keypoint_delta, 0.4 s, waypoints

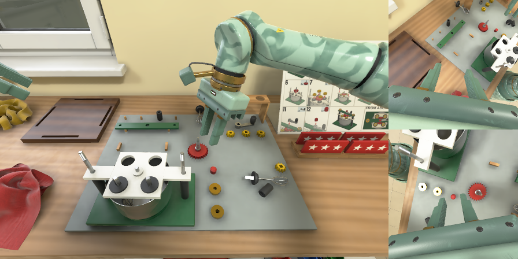R 36 298 312, -22 96 -19, -50 6 86, 30. L -366 191 348, 53 79 30, 48 0 -88, 50. Base. Head 0 42. Camera 1280, 0 67 74, 100 0 0

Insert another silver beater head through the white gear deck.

R518519471552511532580509543 L500500500 B500500500
